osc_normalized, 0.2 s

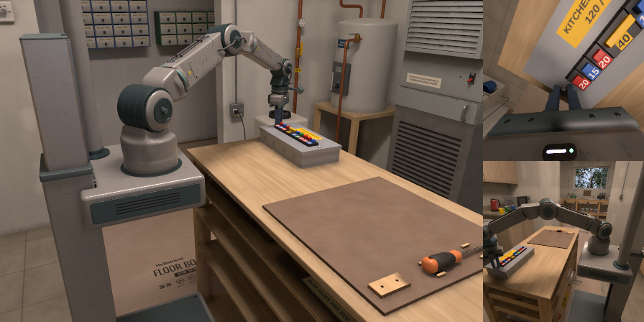R 659 335 80, 0 1 -100, -76 -64 -1, 15. Base. Camera -120 -970 521, 39 84 -38, 91 -42 0

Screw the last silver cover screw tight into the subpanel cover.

[0.000, -0.004, 0.000, 0.002, -0.015, 0.546, 0.73, 0.000, 0.000, 0.000]
